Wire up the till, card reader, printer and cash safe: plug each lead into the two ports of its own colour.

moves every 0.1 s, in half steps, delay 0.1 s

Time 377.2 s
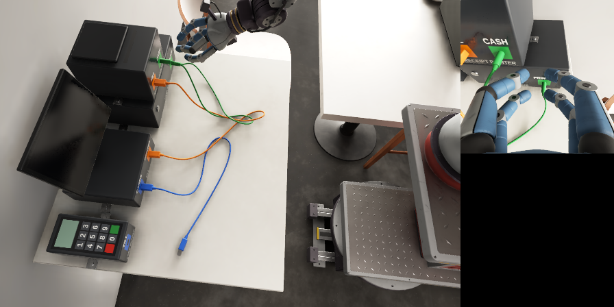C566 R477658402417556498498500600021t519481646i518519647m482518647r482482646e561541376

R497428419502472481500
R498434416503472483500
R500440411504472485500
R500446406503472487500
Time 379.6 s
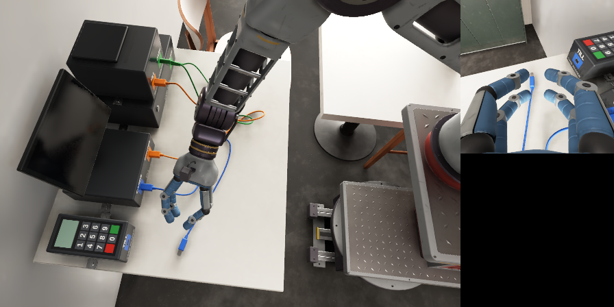C566 R481670287471557423406500535021t519481646i518519647m482518647r482482646e537546330

R498524492
hold
hold
hold
R501510484
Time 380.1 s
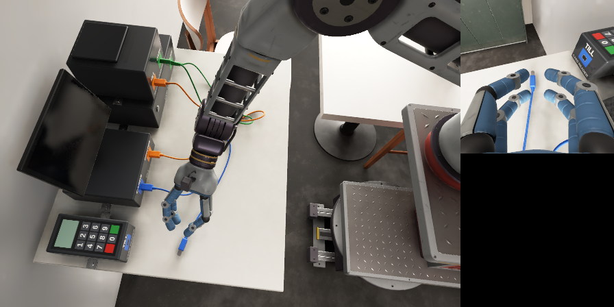C566 R481674285471557423406500535021t519481646i518519647m482518647r482482646e534552329

R502520468499498498500
R503530467
R503532479500498500500
R501528488
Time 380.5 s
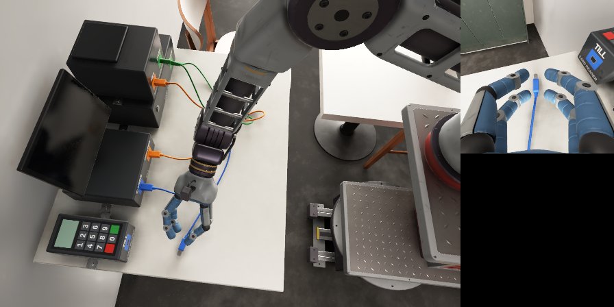C566 R482678280472557423406501534021t519481646i518519647m482518647r482482646e533555326

R500520496
R500510500
hold
hold
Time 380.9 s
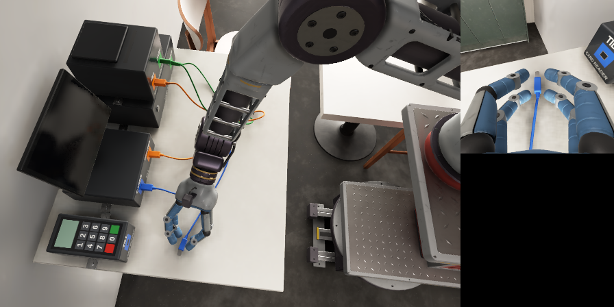C566 R482683279472557423406500534021t519481646i518519647m482518647r482482646e531558325

hold
R500502500t499503500i500496500m500496500r500503500
Rt499504500i500495500m500495500r500505500
R500502500t500504500i500495500m500495500
Rt500504500i500495500m500494500r500505500
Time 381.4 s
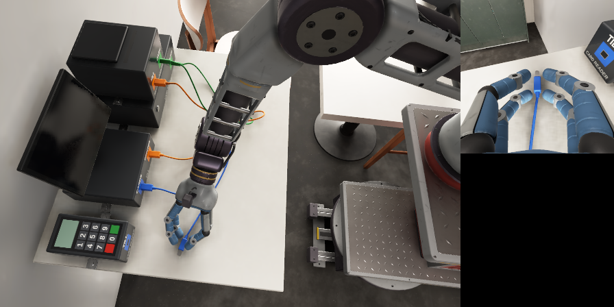C566 R482683279472557423406500534015t518484646i518515647m482515647r482485647e531559325

Rt500504500i500495500m500495500r500505500
Rt500504500i500495500m500494500r500505500
Rt500504501i500495500m500494500r500505500
Rt500504501i500495500m500499500r500501500
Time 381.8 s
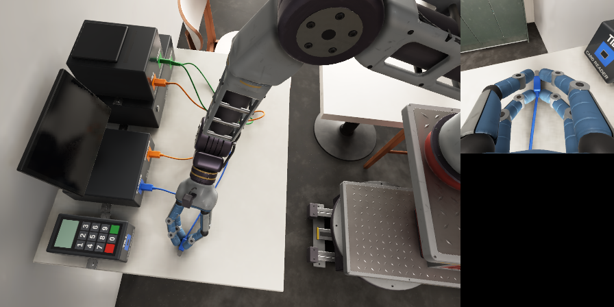C566 R482683279472557423406500534004t518489646i518510647m482510647r482489647e531559325

Rt500505500i500495500m500500499r500500499
Rt500506500i500494500r500500499
Rt500506499i500494499
Rt500507499i500494499
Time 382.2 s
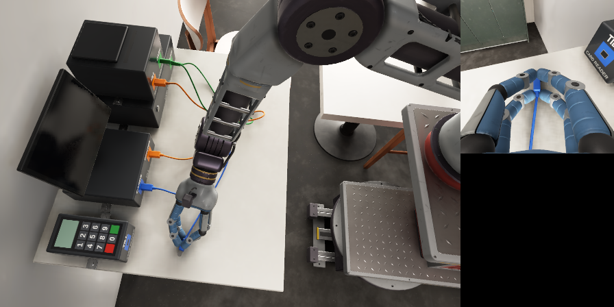C566 R482683279472557423406500534000t518493648i518506648m482510647r482489647e531559325

R500494500t500507497i500490495m500491497r500508497
R500488500t500505497i500492496m500493498r500506498
R500478500t500506497i500490496m500493498r500507498
R500470500t500520489i500471483m500474486r500526487
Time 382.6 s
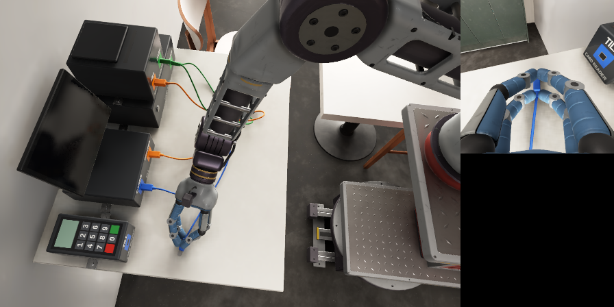C566 R482681279472557423406500534000t518494647i518506648m482509647r482490646e531558325

R500462500t500533478i500455464m500457468r500543469
R500462500t500539468i500448449m500450453r500550455
R500474500
Rm500451454
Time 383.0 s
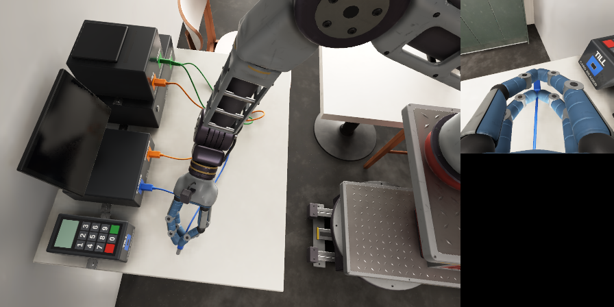C566 R482674279472557423406500534000t518497646i518505647m482507646r482492646e534551325

Rt500537470
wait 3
Rt500522484i500460469
Rt500489499i500498496
Rt500480501i500507499
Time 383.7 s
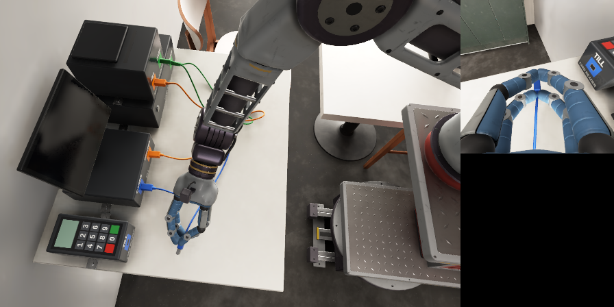C566 R482674279472557423406500534000t518496646i518505647m482507646r482492646e534551325

hold
Ri500509502
hold
hold
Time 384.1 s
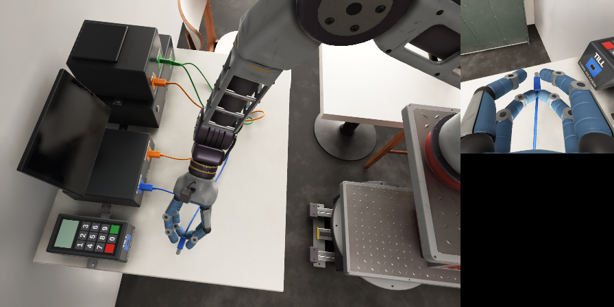C566 R482674279472557423406500534018t518477647i518512646m482507646r482492646e534551325

hold
hold
R496490500497510490500
R494480501496518479500
R493476499495522476500
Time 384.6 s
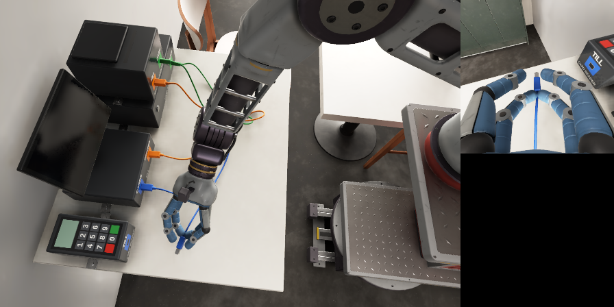C566 R481672279472558423408505538020t518477647i518513647m482507646r482492646e534550324

R491482500492526475500
R491488500491528473500
R491492500489526474500
R491494500487526475500
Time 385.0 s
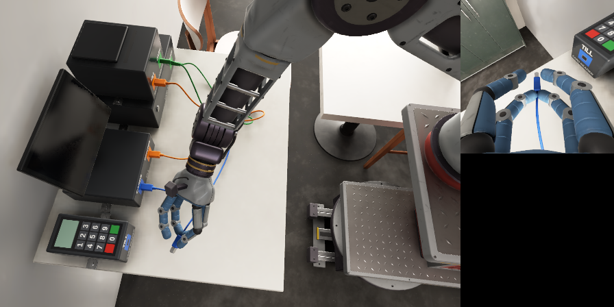C566 R480669279469559426419524553020t518477647i518513647m482507646r482492646e536546323

R492496502487528475500
R492498502486528476500
R492498502484526477500
R492500502484526477500
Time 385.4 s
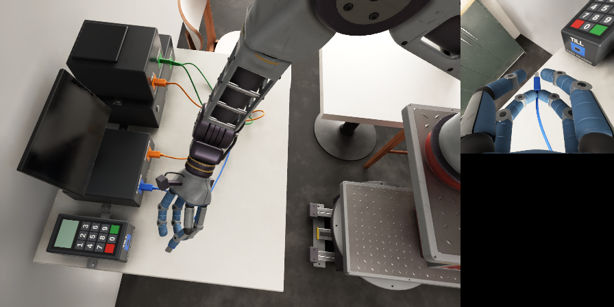C566 R478668279465557426437544564020t518477647i518513647m482507646r482492646e537545323

R494500501485528479500
R495502503483528479500
R495500503481528480500
R495502503480528483500
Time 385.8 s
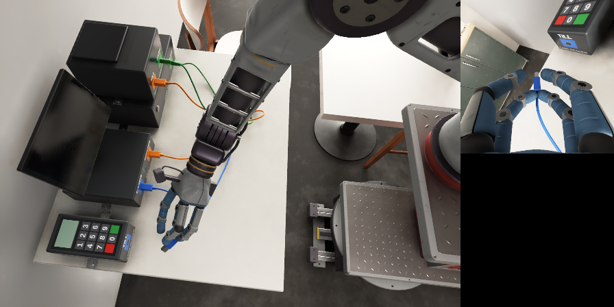C566 R476668280459554427458561568020t518477647i518513647m482507646r482492646e536546323

R496502502478528484500
R497502504478528484500
R496500502478528484500
R498502501479528486500
